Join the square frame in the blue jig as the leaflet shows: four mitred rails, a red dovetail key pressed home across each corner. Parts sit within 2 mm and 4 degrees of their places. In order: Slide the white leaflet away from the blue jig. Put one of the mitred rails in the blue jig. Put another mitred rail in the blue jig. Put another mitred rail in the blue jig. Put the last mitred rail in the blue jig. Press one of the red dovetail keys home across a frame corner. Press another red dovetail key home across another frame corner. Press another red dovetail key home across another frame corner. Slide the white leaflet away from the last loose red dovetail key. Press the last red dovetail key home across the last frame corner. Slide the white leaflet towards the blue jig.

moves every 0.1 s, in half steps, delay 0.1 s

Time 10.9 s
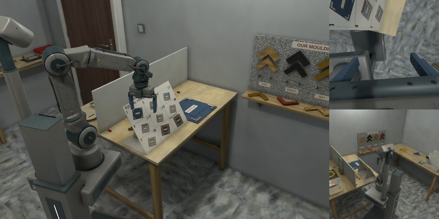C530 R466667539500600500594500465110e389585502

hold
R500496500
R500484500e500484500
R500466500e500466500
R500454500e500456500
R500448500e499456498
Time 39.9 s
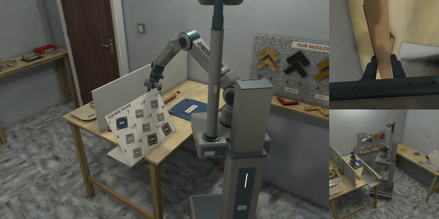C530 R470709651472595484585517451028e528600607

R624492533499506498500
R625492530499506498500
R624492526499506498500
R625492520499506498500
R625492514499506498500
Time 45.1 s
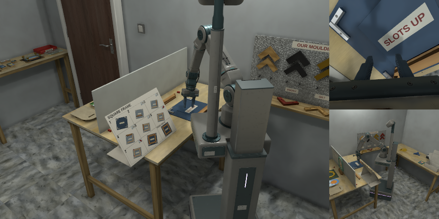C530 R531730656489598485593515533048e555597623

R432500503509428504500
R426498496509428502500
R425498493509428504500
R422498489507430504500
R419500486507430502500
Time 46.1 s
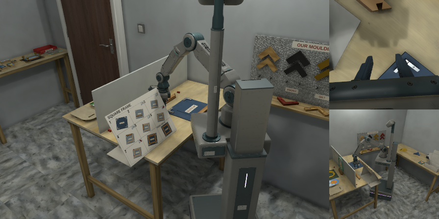C530 R488730650501600491487509599048e535606619

R408500468502428501500
R408498468500428500500
R411500472500432500500
R431514476500448500500
R453524482500464500500
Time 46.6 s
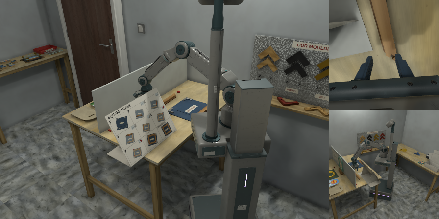C530 R464730642506600494429508570048e523616616

R479518492500482500500
hold
hold
hold
R498516501
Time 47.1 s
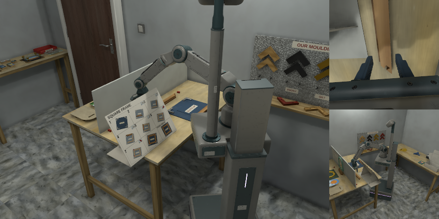C530 R460733641507600495422509562048e519621615

R498532501
R500540500
R502536501
R502522499
hold
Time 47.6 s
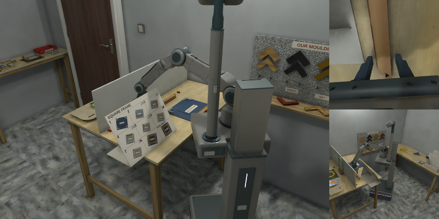C530 R460741641507600494422509562048e518626616

hold
R500498500500500500460
R501500502500500500460
R500500500500500500460
R502500499500500500490
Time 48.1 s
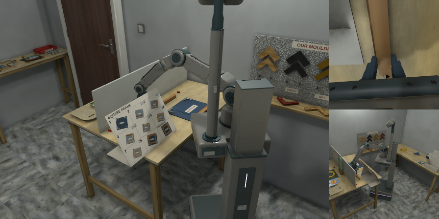C530 R460741641507600495422509562027e517627616

R502500499500500500490
R500500500500500500490
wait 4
R502470501500502500500
R512440507500506500500
R548434522502520499500
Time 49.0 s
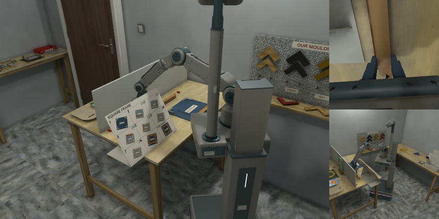C530 R460737641507600495423508563027e518626616

R585452534502536499500
R608474544501546502500
R615490546501550502500e558448514
R620498547502550499500
R617500545502550499500
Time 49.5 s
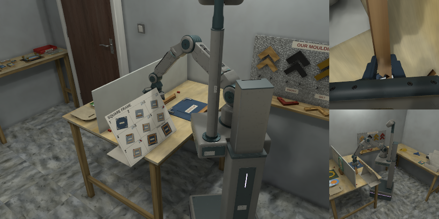C530 R485729651504600494450507587027e532609618

R618500547500550500500
R620500547500550500500
R620500547500550500500
R617500545500550500500
R617500545500550500500
